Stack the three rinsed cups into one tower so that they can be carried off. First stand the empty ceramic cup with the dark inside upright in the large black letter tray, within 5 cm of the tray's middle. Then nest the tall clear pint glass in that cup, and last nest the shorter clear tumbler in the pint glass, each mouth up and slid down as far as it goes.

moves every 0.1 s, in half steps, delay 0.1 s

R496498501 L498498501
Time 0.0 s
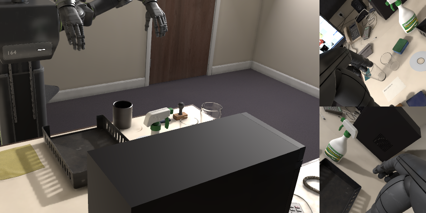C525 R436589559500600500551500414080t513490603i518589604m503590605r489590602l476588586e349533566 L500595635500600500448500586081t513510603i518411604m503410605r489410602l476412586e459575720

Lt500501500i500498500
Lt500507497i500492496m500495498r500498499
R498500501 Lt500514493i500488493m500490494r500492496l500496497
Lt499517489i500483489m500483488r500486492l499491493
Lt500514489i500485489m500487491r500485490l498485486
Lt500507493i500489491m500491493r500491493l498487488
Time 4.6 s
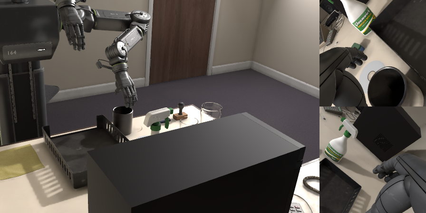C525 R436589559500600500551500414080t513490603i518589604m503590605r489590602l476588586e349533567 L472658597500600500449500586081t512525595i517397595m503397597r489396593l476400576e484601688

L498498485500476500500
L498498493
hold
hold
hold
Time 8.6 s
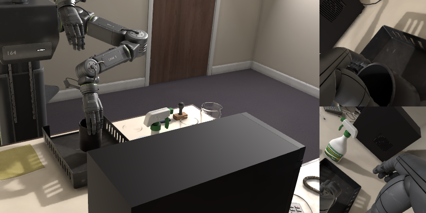C525 R436589559500600500551500414080t513490603i518589604m503590605r489590602l476588586e349533567 L447665548500600501470499595075t513506604i518418606m503418605r489421602l477422590e482609632

L498530499
L499516502
Lt498469502i499517502
hold
hold
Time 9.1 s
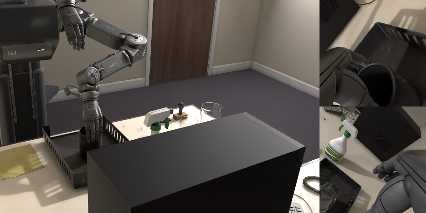C525 R436589559500600500551500414080t513490603i518589604m503590605r489590602l476588586e349533567 L447669547500600500472500596076t512506604i518418606m503418605r489421602l477422590e481611633

R494488477 Lt499484502i499508501m500507500r501503500
R489474451 L498498501t501499500i500499500m500499500r500499500
R483458420 Lt501500500l500499500
R479448398 L498492499t501500499i500498500m500498500r500498500l500498499
R478444388 L505474504500496500500t500501499i500499500m500498500r500498500l500498499
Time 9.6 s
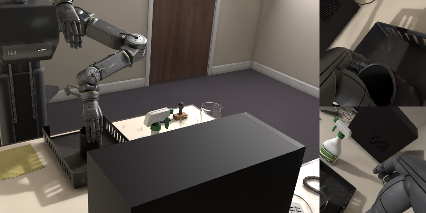C525 R434584548500600500552501414080t513490603i518589604m503590605r489590602l476588586e346535562 L447669547500600500472500596081t513509603i518415605m503417605r489419602l477421590e481611633

R477440383 L521452508500490500500t500502499i500499500m500497500r500497500l500498499
R477442383 L552442521500486500500t499509496i500489495m500487496r500487498l500491496
R478442388 L584442533500484500500t501516492i499485492m500483493r500480493l499481488
R481450401 L611452542500484500500t499514492i499486492m500487493r500485493l499480486e528464570
R484458418 L622462546500484500500t498507495i500489493m500492495r500492495e524468576
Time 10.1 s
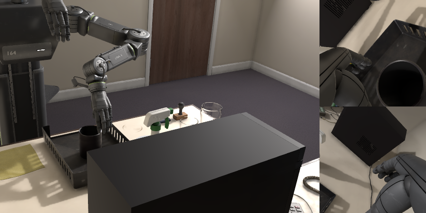C525 R430572525500600501552501414080t513490603i518589604m503590605r489590602l476588586e343538557 L457659551500600500464500593081t513521598i518405602m503402600r489403598l477409584e484607638

R490474449 L628470547500482500500t500501498i500491493r500495497l499494494e520472576
R493486475 L628474547500480500500t501500500i500493495e515474571
L629476550501480498500i500495496
L628474547501480498500
L628474547501478498500l500500501
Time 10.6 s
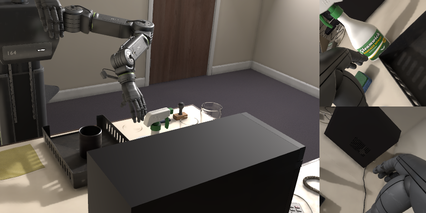C525 R429568517500600500552500414080t513490603i518589604m503590605r489590602l476588586e344541555 L487653562500600500451500587081t513525595i517397597m503397597r489396594l476400575e489600657

L628474547500478500500l500499500
L630476548500478500500
L630476548501478498500
L628476547501478498500
L627476549501478498500e501486511
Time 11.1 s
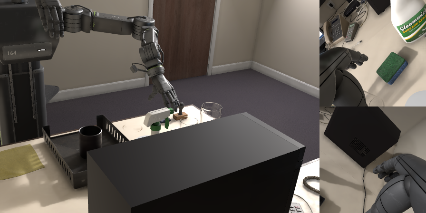C525 R429568517500600500551500414080t513490603i518589604m503590605r489590602l476588586e344541555 L516648572499600500438499578081t513525595i517397597m503397597r489396594l476400576e489598665

Re503496503 L628474547499480498500
L628474547499480498500
L628474547501480498500
L625478549501482498500
L622486546501482498500
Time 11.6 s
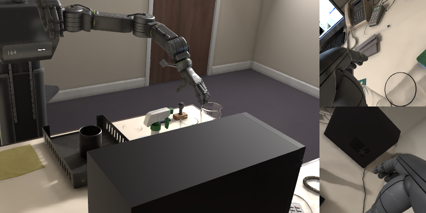C525 R429568517500600500551500414080t513490603i518589604m503590605r489590602l476588586e344540555 L544643582499600500427499568081t513525595i517397597m503397597r489396594l476400576e489595663

L614494543501484498500
L586512533501484498500
L556524522501486498500
L528522512501490498500
L509512505
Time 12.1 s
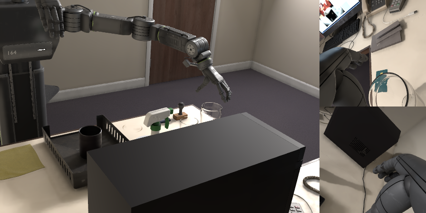C525 R429568517500600500551500414080t513490603i518589604m503590605r489590602l476588586e344540555 L561645588499600500420499561081t513525595i517397597m503397597r489396594l476400576e489597655

hold
hold
hold
hold
hold
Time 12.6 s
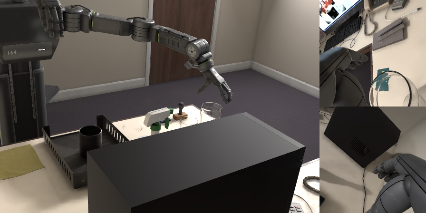C525 R429568517500600500551500414080t513490603i518589604m503590605r489590602l476588586e344540555 L562646588500600500420500559081t513525595i517397597m503397597r489396594l476400576e489598654

R495498503
R493498502 L494498500
hold
hold
hold
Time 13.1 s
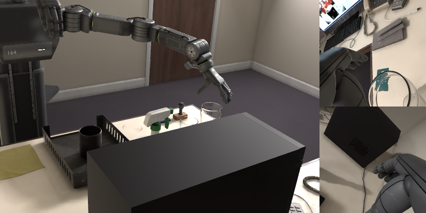C525 R429568517500600500551500414080t513490603i518589604m503590605r489590602l476588586e344540555 L562646588500600500420500560081t513525595i517397597m503397597r489396594l476400576e489598654

hold
hold
L498528501t500497502i500507504m500504503r500505503l500504503
L496556501t500491505i500521508m500509506r500510506l501509507
L496566501t500488507i500523507m500513508r500513508l500511509
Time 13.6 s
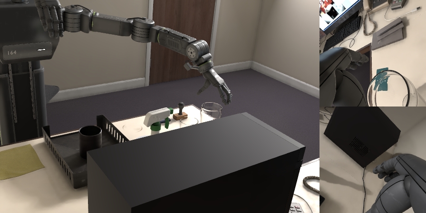C525 R429568517500600500551500414080t513490603i518589604m503590605r489590602l476588586e344540555 L562650588500600500420500559081t513521597i517407602m503400600r489401597l477406581e489599653

R498498501 L496554501m500513506r500512505l500510507
L495532503i500504500m500513502r500513502l500510506
Lt500496502i500493499m500512500r500511501l500509505
Lt500499501m500512500r500512500l500508503
Lt500493502i500507501m500499501r500505500l500502501
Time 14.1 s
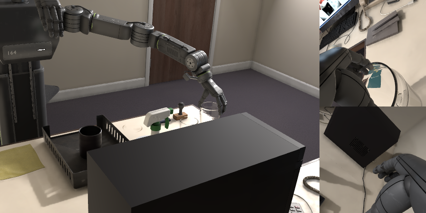C525 R429568517500600500551500414080t513490603i518589604m503590605r489590602l476588586e344540555 L562658588500600500420500560081t513514602i517413605m503417605r489421602l477422591e488603652

L498498501t500478504i500516502m500502501
Lt500465503i500520501m500506500r501504500
Lt500465502i500519501m500510500r501506501
Lt499469502i499520501m501511500r501507501
hold
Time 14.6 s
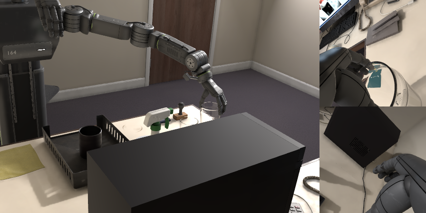C525 R429568517500600500551500414080t513490603i518589604m503590605r489590602l476588586e344540555 L562658588500600500420500560078t514507604i518418605m503416605r490420602l476421590e488603652

hold
L496476501500504500500r500506500
L496450501500508500500
L496412501498510499500
L496386501499512498500
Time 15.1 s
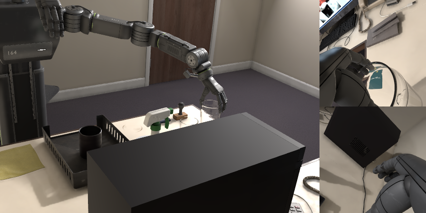C525 R429568517500600500551500414080t513490603i518589604m503590605r489590602l476588586e344540555 L562654588499600500421499562078t513508604i518418605m503416605r489420602l476421590e488602653

L492364500499512498500
L488358499500512500500
L474360495500514500500e501446498
L454374487500514500500e499454510
L428398477500514500500e499466525
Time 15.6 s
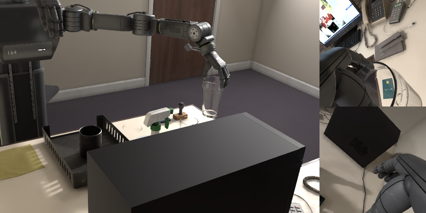C525 R429568517500600500551500414080t513490603i518589604m503590605r489590602l476588586e344540555 L560627587500600500427500569078t513508604i518418605m503417605r489420602l476421590e489592655

L401426467500514500500e502476530
L382458462500516500500
L369484456500516500500
L363502454499518502500
L361510454499518502500t499470502r501507501
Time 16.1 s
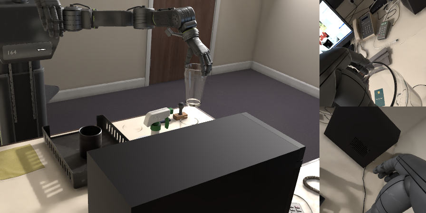C525 R429568517500600500551500414080t513490603i518589604m503590605r489590602l476588586e344539555 L539615580501600500435501576078t513508604i518418605m503417605r489420602l476421590e489588663

L361512454499518502500
L359512453499518502500
L360512451499518502500e500502485
L360512451499518502500r501506500e500494471
L362514452501518502500
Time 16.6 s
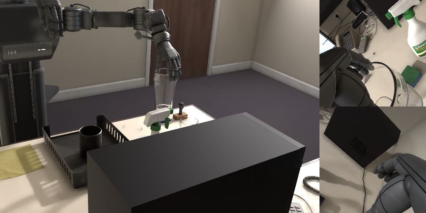C525 R429568517500600500551500414080t513490603i518589604m503590605r489590602l476588586e344539555 L510618570501600500446501584078t513508604i518418605m503417606r489420603l476421590e489589664

L361514454501518502500
L361512454499518502500
L361512454499516502500
L361512454499516502500e494490436
L362512452500514500500e489476428
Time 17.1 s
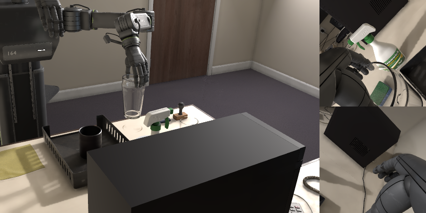C525 R429568517500600500551500414080t513490603i518589604m503590605r489590602l476588586e344540556 L482621560500600500456500590078t513508604i518418605m503417605r490420602l476421590e489589655

L364512452500514500500e484464425
L369512456500514500500e478472417
L382516462500514500500e478480425
L401518469499512502500e478486433
L429520478499512502500e482488453
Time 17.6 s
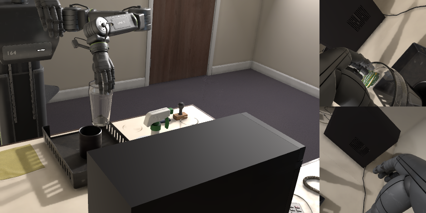C525 R429568517500600500551500414080t513490603i518589604m503590605r489590602l476588586e344540556 L454625550501600500466500594078t513508604i518418605m503417606r490420602l476421590e486583639

L456520487500512500500e487488471
L476514495
hold
hold
Lt499471502i499520501
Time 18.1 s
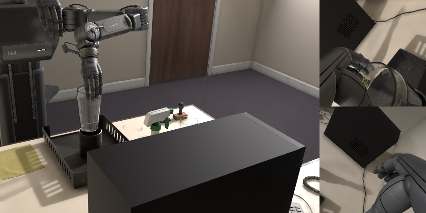C525 R429568517500600500551500414080t513490603i518589604m503590605r489590602l476588586e344540556 L447629548500600500472500596078t513508604i518418605m503417606r490420602l476421590e483581633

hold
hold
hold
hold
L499498502
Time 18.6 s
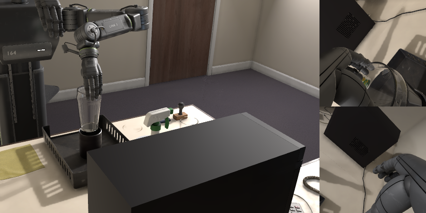C525 R429568517500600500551500414080t513490603i518589604m503590605r489590602l476588586e344540556 L447629548500600500472500596078t513508604i518418605m503417606r490420602l476421590e483581633

hold
hold
L499496502
hold
hold
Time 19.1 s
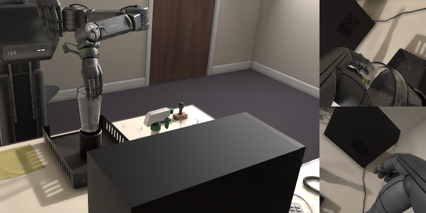C525 R429568517500600500551500414080t513490603i518589604m503590605r489590602l476588586e344540556 L447629548500600500472500596078t513508604i518418605m503417606r490420602l476421590e483582633

hold
L499504504
L500514506
L500526506
L499532504
